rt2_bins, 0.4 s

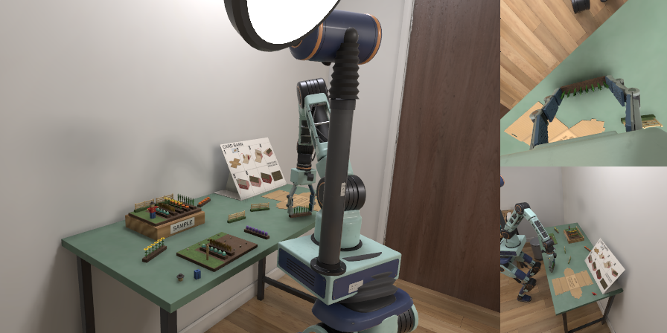R 469 -226 39, 0 0 -100, 7 100 0, 99. Base. Camera -677 740 554, 83 -51 -22, -51 -86 3

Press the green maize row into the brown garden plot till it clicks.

0 112 170 158 128 128 94 90 128 128 128
